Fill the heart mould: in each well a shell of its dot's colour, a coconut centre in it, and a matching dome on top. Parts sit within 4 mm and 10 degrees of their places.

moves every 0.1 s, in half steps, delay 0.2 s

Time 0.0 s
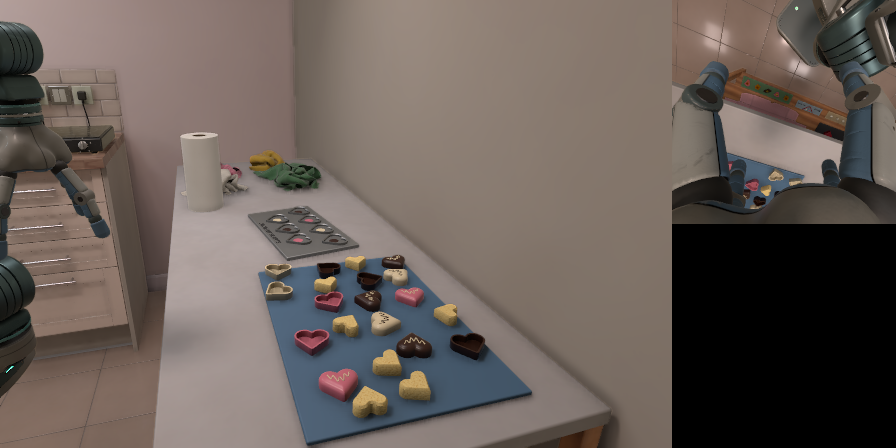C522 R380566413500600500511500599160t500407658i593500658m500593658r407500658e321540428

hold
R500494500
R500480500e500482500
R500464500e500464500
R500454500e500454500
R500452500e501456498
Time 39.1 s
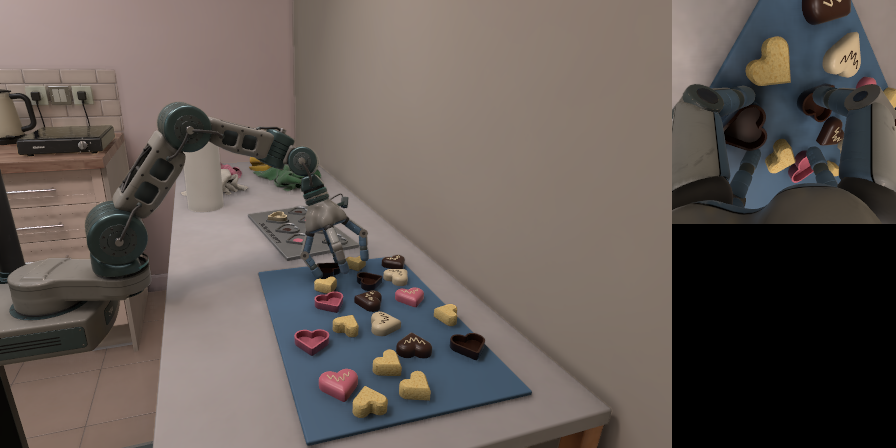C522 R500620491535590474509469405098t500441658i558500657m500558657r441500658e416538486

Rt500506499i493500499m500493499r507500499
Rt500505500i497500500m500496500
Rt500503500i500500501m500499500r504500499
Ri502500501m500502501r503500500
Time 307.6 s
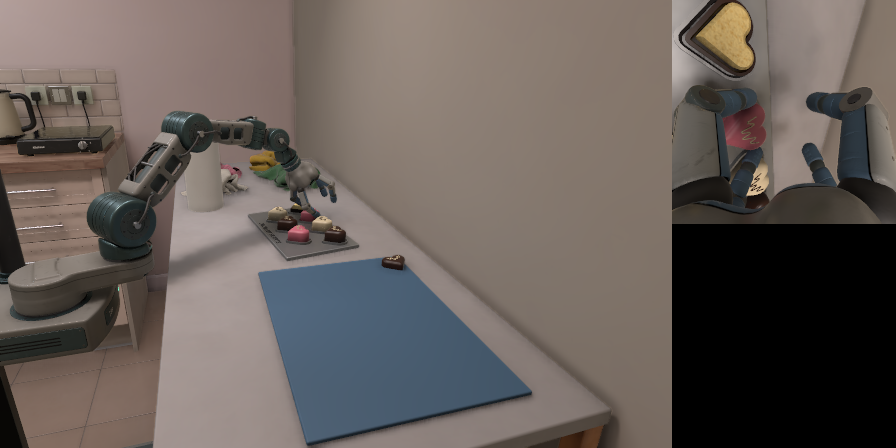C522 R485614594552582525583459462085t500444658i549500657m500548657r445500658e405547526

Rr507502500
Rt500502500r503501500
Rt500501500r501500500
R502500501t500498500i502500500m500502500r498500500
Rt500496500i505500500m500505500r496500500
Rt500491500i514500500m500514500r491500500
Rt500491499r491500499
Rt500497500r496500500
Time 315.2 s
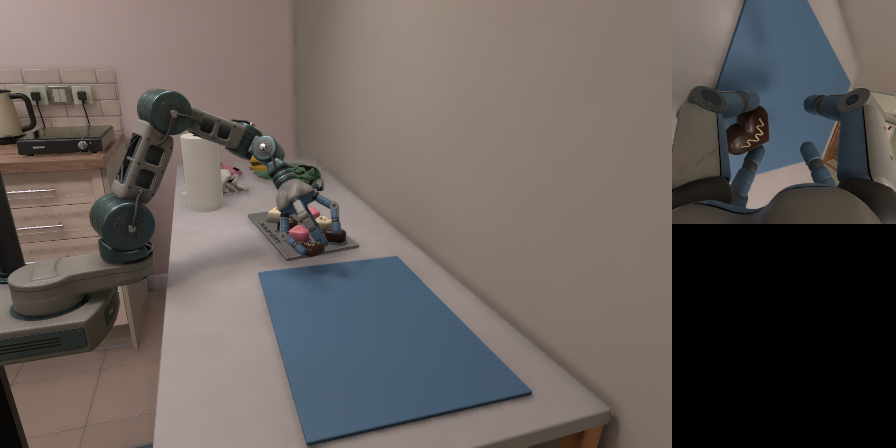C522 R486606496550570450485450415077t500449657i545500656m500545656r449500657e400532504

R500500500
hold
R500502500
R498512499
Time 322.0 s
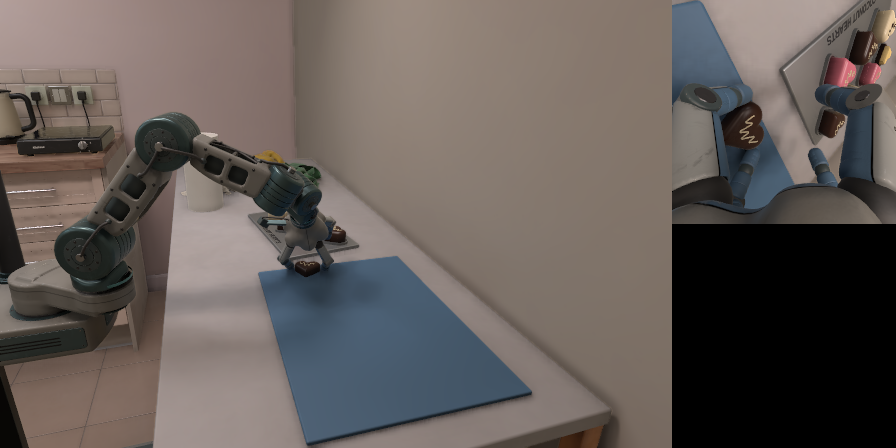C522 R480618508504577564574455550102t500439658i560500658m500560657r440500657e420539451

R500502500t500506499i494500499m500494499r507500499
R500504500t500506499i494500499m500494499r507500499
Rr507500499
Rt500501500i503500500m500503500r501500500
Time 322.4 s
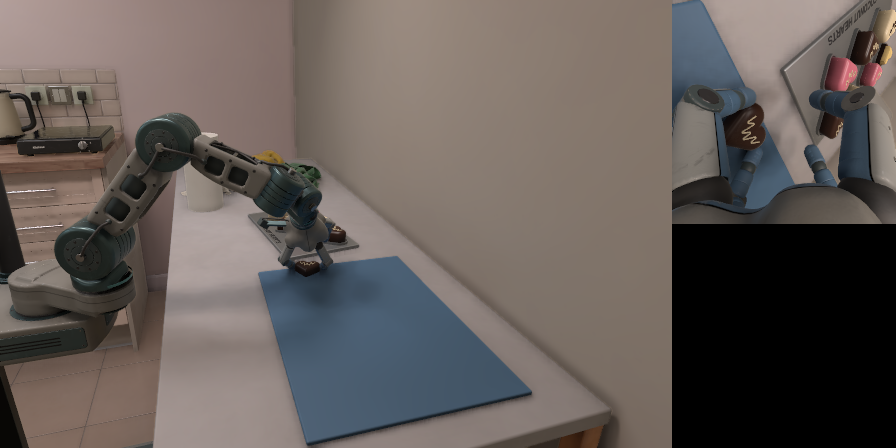C522 R480619508504577564574455550089t500444657i552500657m500552657r445500657e420540451

hold
hold
hold
hold
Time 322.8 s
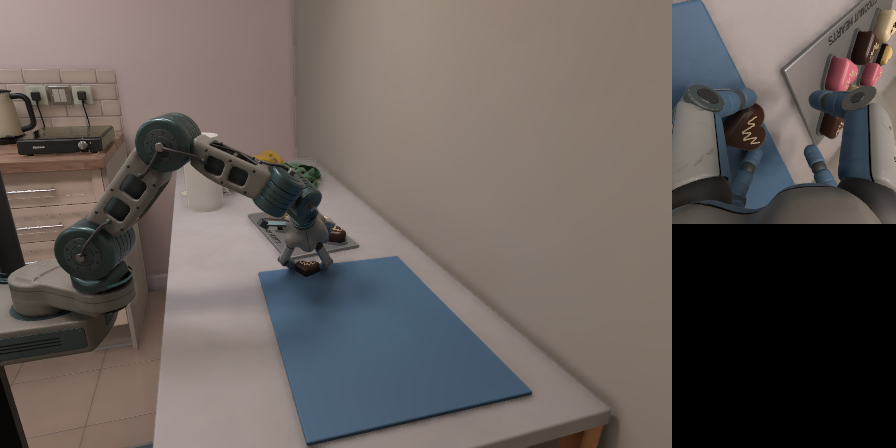C522 R480619508504577564574455550091t500444657i553500657m500553657r445500657e420539451

Rt500504500i496500500m500496500r506500500
R500498500t500505500i495500500m500495500r507500500
R499478502
R501454508500502500500
R499432536500510500500
R496426567500520500500t500503500i501500500m500501500r506500499
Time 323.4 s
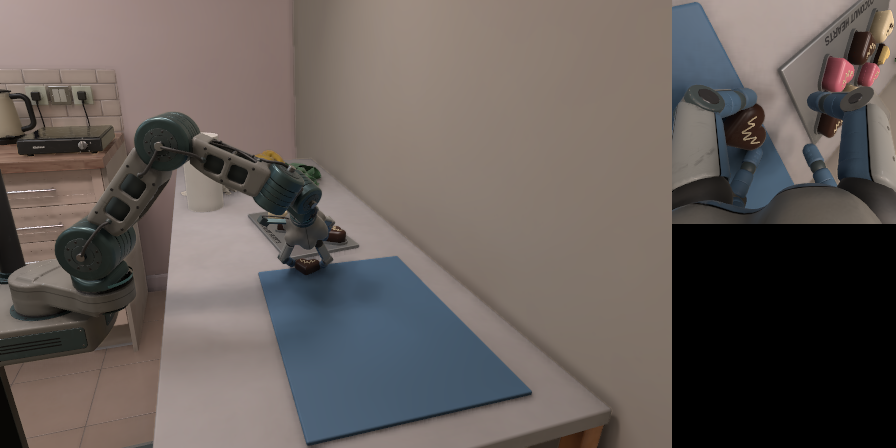C522 R480618508504577564574455549087t500444657i550500657m500550657r445500658e419539451

R493440601500530500500i502500500m500502500r505500499
R493460623501538498500t500502500i503500500m500503500r504500499e443468562
R493480633498542499500t500503500i501500500m500501500r505501500e447476568
R491492634498544499500t500504500i499500500m500499500r507501500e455482577
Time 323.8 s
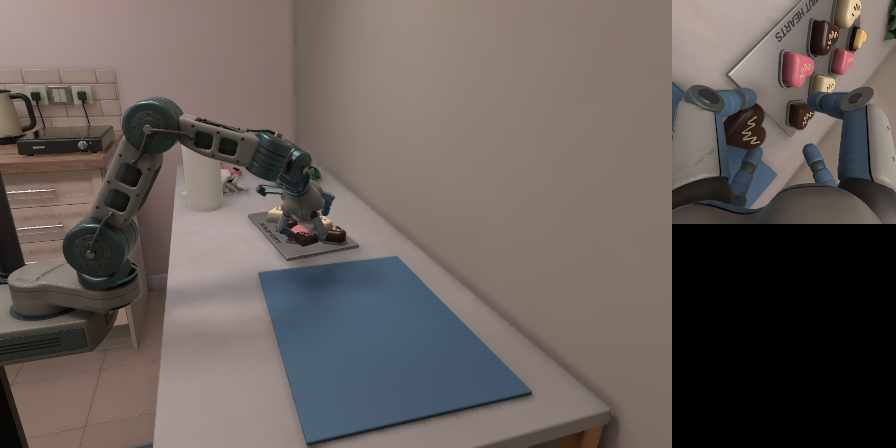C522 R479603524514577563582455536087t500444657i550500657m500550657r444500657e412533458

R491498637498544499500i498500500m500498500r508501500
R491500637500544497500t500505499i498500500m500498500r508501499
R491500637500544497500r507501499
R493500635498544499500
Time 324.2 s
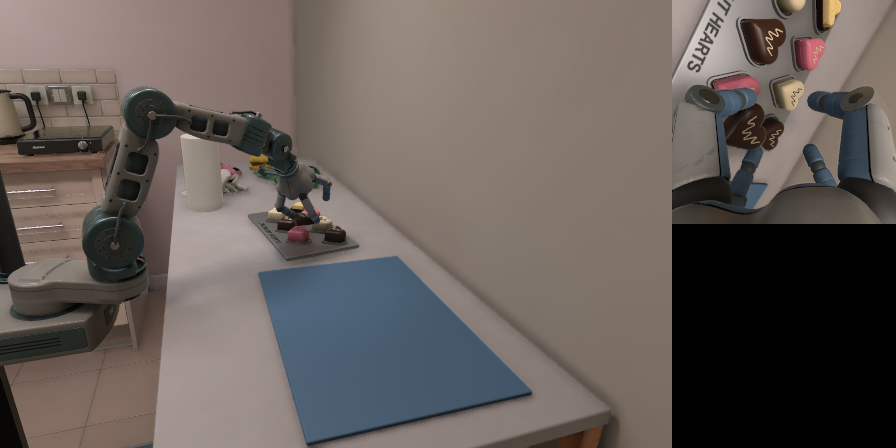C522 R479601552532577555589455510087t500444658i550500657m500550657r445500658e403529474

R491500637498546499500t500503500i501500500m500501500r506501499
R490502636500546497500i502500500r505501499
R491500628500542497500t500502500m500502500r504501499
R492502614498538499500r505501500
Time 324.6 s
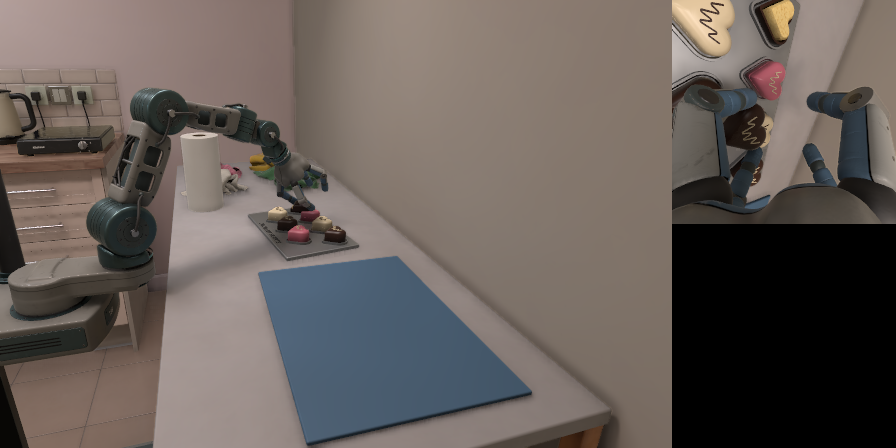C522 R477601580548577542588455482086t500444657i550500657m500550657r445500657e399531498

R494502587498530499500t500504500i499500500m500499500r507501500
R494502560500520497500t500505500i498500500m500498500r508501500
R498500530501512498500r508501499
Rr507501499
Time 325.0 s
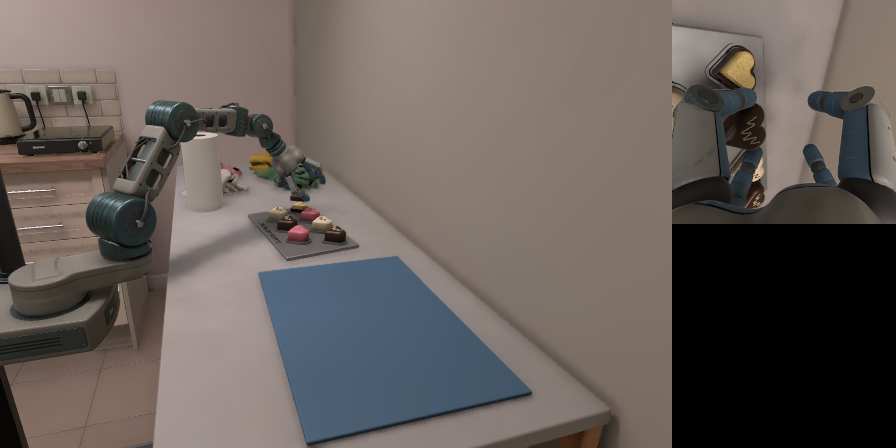C522 R476601601556577529581455462087t500444657i551500657m500550657r445500658e397540524

Rt500504500r506501499
Rt500503500i501500500m500501500r505501499
Ri502500500m500502500r504501499
R499502507t500502500i503500500m500503500r504501500
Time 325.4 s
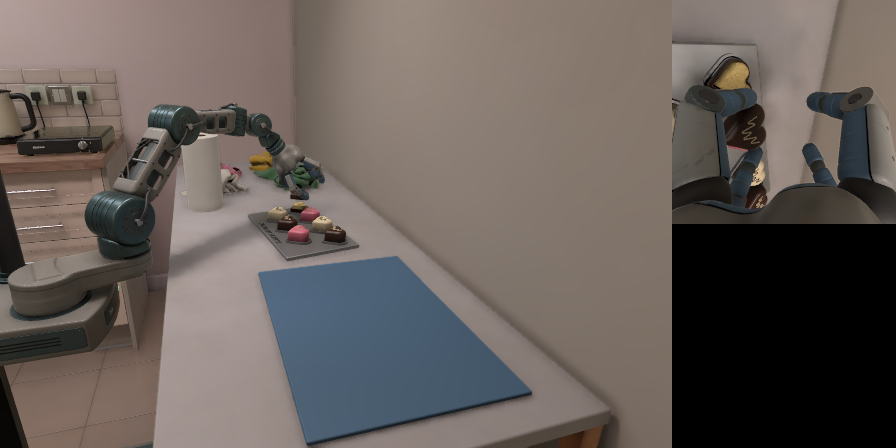C522 R476601603558577527579455459086t500444658i549500657m500549657r445500657e396543530

R497502519498500499500t500503500i501500500m500501500r505501500
R496506533t500504499i499500500m500499500r508501499
R494510545500498497500t500505499i498500500m500498500r508502499
R496520541m500498500r507502499
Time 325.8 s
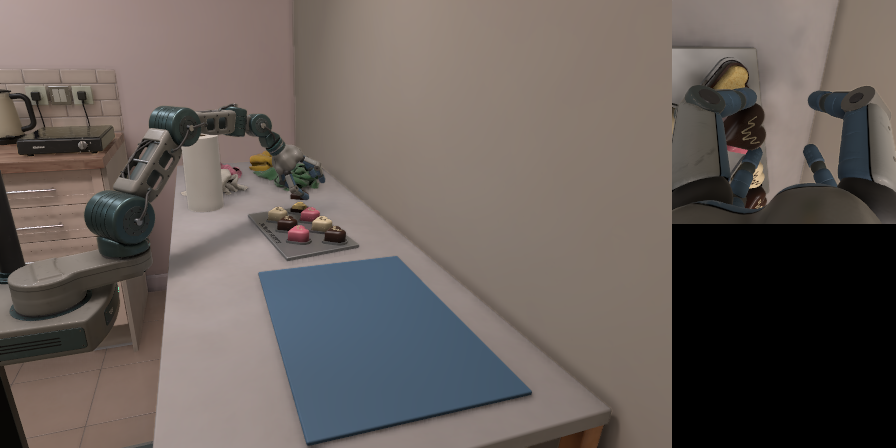C522 R476602606558577527579455459088t500444658i551500657m500551657r444500657e396544531

R496530536i498500500r507502500
R496534526t500504500i499500500r506502500
R500532513t500503500i501500500m500501500r505502500
R500528503t500502500i502500500m500502500r505502499
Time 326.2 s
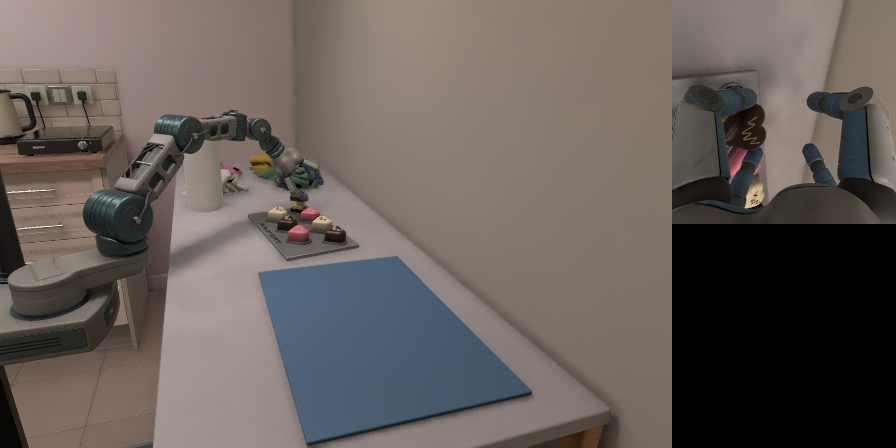C522 R474607614558577527579454460086t500445657i549500657m500549657r445500657e395551539

R500522500t500501500i503500500m500503500r504501499
R500516500t500502500r504501499
R498514499t500504500i499500500m500499500r507501500
R500510497t500505500i497500500m500497500r508502500
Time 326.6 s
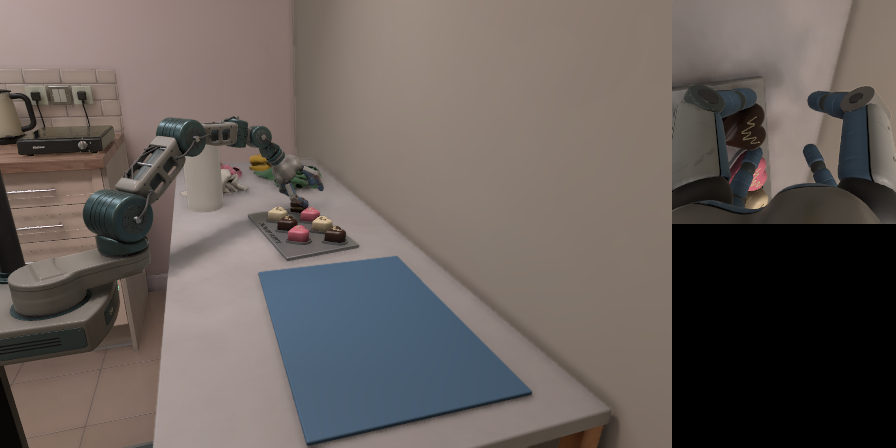C522 R474612615559576527579454460088t500444657i551500657m500551657r444500657e396553540

Rr508502500
R500502500r507502499
Ri500500499m500499500r506502499
Rt500503500i502500500m500502500r505501499
Rt500501500r503501500
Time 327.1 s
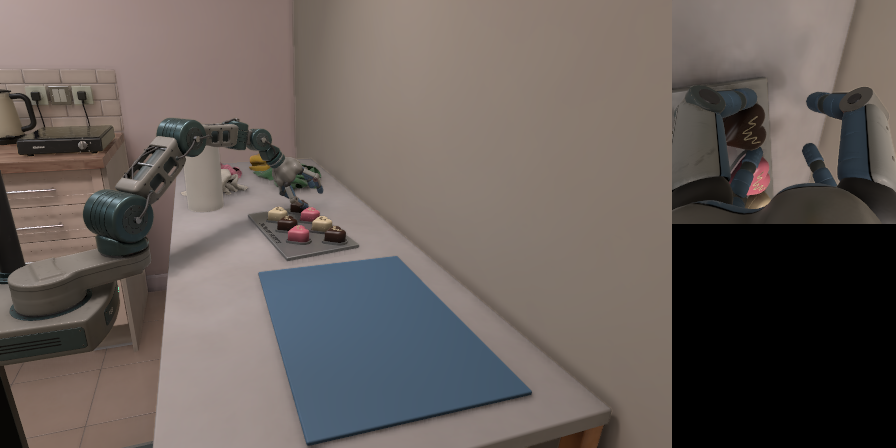C522 R474614615559576527579454460085t500445658i549500657m500549657r445500658e396553540

R502500501i500500501m500501500r501500500
Rt500499500i500500501r499500500
Rt500497500i502500500m500502500r497500500
R503502500t500495500i505500500m500505500r496500500
R503500500t500491500i512500500m500512500r491500500
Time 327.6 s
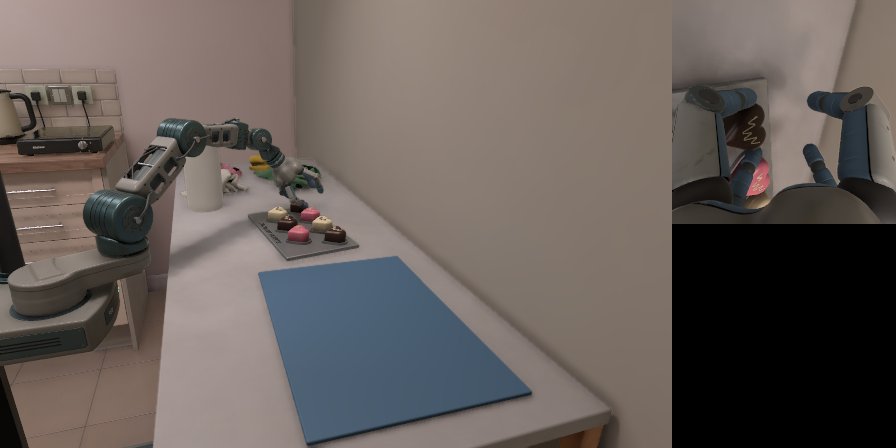C522 R474614615558576527579454460087t500444658i550500657m500550657r444500657e396553541

Rt500494500r494500500
Rt500498500i508500500r497500500
Rt500501500
Rr501500500
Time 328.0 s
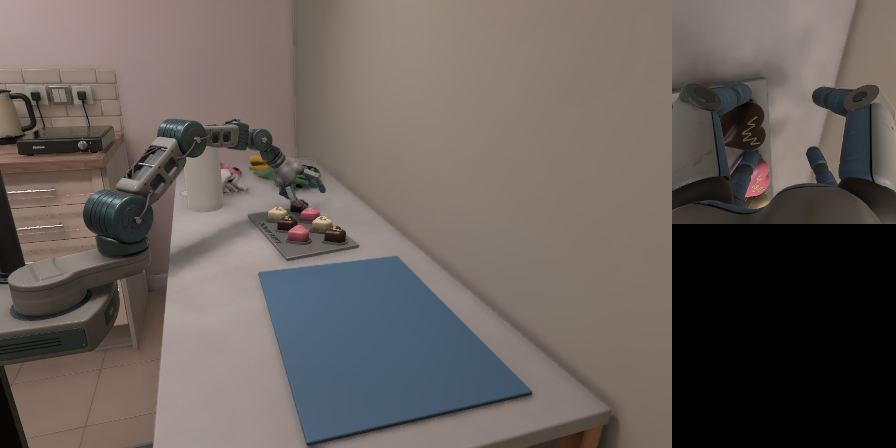C522 R475614615559576527579454460105t500436658i559500658m500559657r437500658e396553541

R500488500
R498468499m500501501
R495442496502500501500
R488418490500500503500
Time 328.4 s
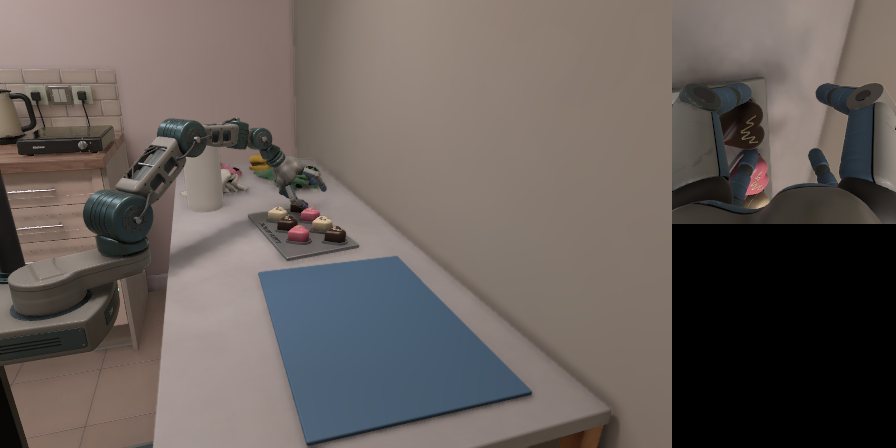C522 R475613615559576527579454460106t500436658i563500658m500562657r437500657e396553541

R469410474498500506500t500496500i505500500m500505500r495500500
R445416453494500510500
R428440434493500515500
R415470420491500516500
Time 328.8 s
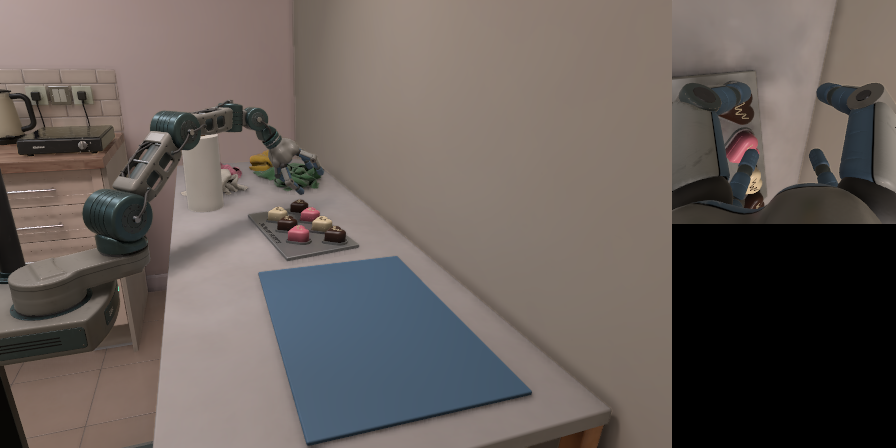C522 R472598613557577527580455460109t500436658i564500658m500564658r436500658e393548538

R414494419491502516500i501500500
R417504425493502515500
R432506437492500512500
R451506453494500510500
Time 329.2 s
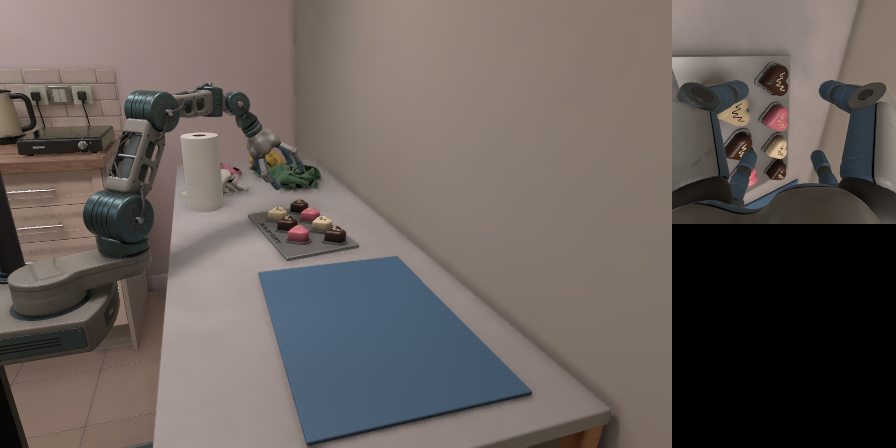C522 R453590596548585523584462462116t500433658i567500658m500567658r432500658e386535524

R469506471495500509500
hold
hold
hold
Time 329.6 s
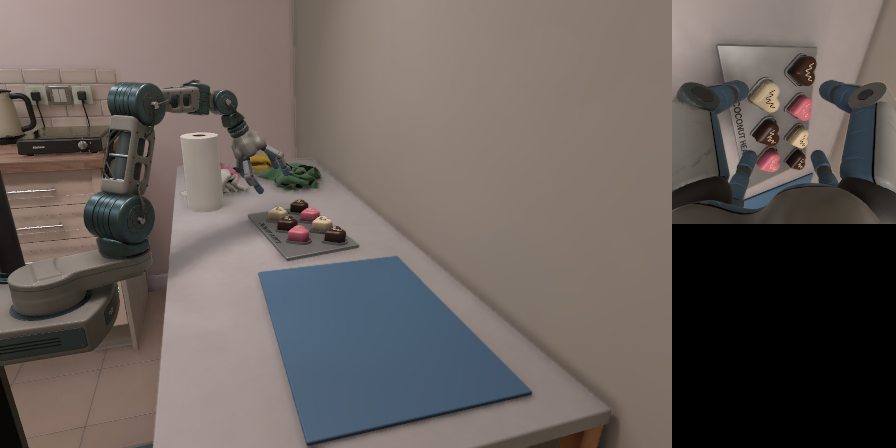C522 R444591588543588521587466463116t500433658i567500658m500567658r432500658e381529514

R500500500
hold
hold
hold
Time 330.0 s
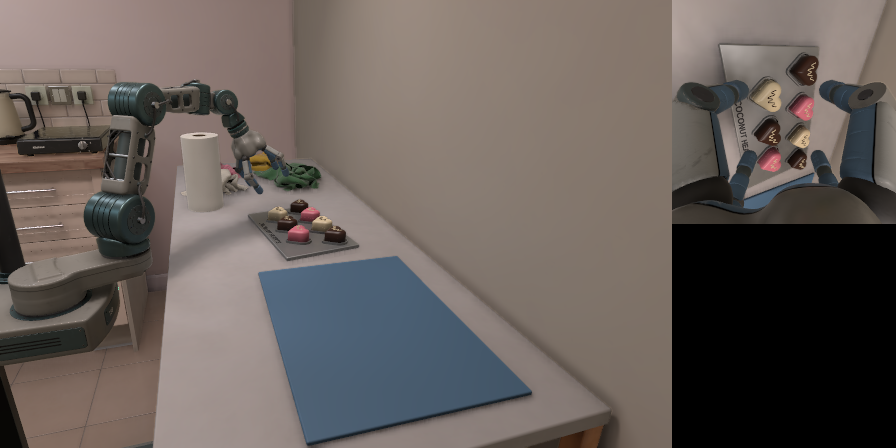C522 R444591588542588520587467463116t500433658i567500658m500567658r432500658e381529514

hold
hold
hold
hold
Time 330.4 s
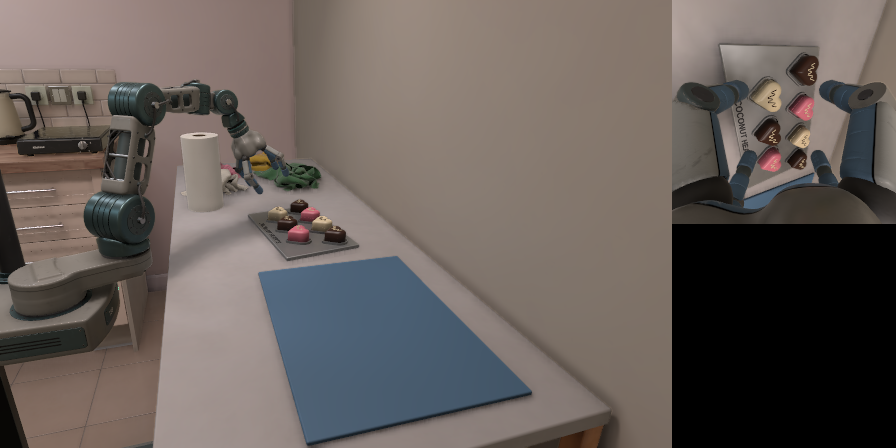C522 R444591588542588520587467463116t500433658i567500658m500567658r432500658e381529514

hold
hold
hold
hold
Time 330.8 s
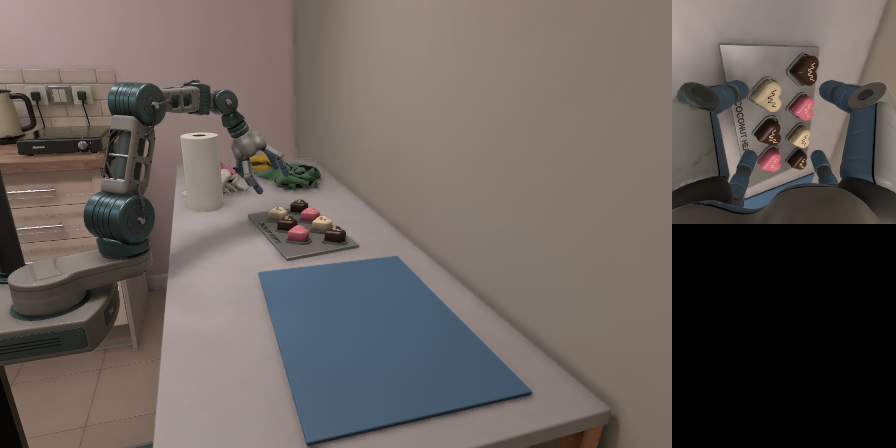C522 R444591588542588520587467463116t500433658i567500658m500567658r432500658e381529514

done
